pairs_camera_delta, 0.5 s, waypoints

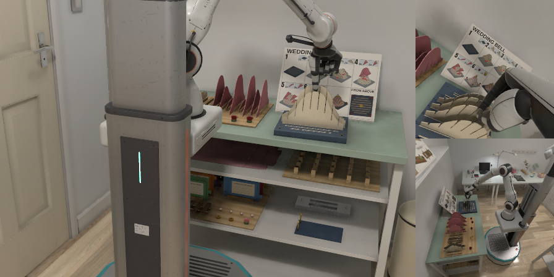R 421 -206 1801, 1 89 45, 40 -42 82, 0, tips 22 56 176, 24 74 178, 9 64 89, -15 61 80, -31 59 73. Base. Camera 1372, 2 -94 -35

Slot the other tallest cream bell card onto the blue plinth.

position x=+0 y=+7 z=+2 rotation rx=+2.3 ry=+0.4 rz=-0.9 thumb thumb_x=+0 thumb_y=+1 thumb_z=-1 index index_x=+0 index_y=-1 index_z=+0 middle middle_x=+0 middle_y=-1 middle_z=+0 ring ring_x=+0 ring_y=+0 ring_z=+0 little little_x=+1 little_y=+0 little_z=+1 | base forward=+0 left=+0 turn_left=+0.0
